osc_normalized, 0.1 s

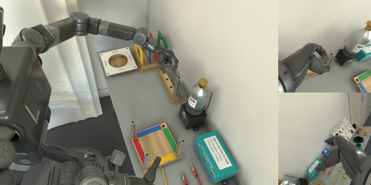R 499 -283 471, 67 57 -48, 66 -75 1, 96, tips 15 -12 123, 21 106 124, 4 106 125, -13 107 122, -28 104 102. L 587 335 196, 19 -64 -74, -96 -29 0, 40, tips 15 -19 125, 23 -74 125, 6 -74 125, -10 -40 66, -22 -39 60. Base. Camera 399 -489 1130, 2 59 -80, 100 -4 0

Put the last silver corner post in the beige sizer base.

[0.002, 0.000, -0.001, 0.000, 0.000, 0.000, -1.00, 0.000, 0.000, 0.000, 0.000, 0.000, 0.000, 0.000, 0.000, 0.000, 0.000, 0.000, 0.000, 0.000, 0.000, 0.000, 0.055, -0.004, -0.082, 0.000, 0.000, 0.000, 0.18, 0.000, 0.000, 0.000, 0.000, 0.000, 0.000, 0.000, 0.000, 0.000, 0.000, 0.000, 0.000, 0.000, 0.000, 0.000, 0.000, 0.000, 0.000]
